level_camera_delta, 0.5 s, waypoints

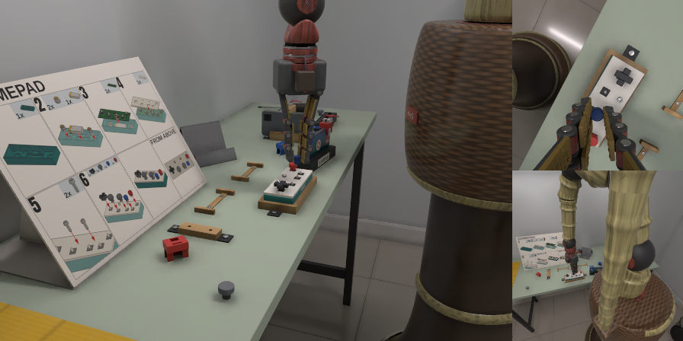R 81 288 879, 0 100 -1, -98 0 -20, 14. Base. Camera 382, 0 35 94, 100 0 0

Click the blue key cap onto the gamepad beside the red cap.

R514518537501495500486 B500500500
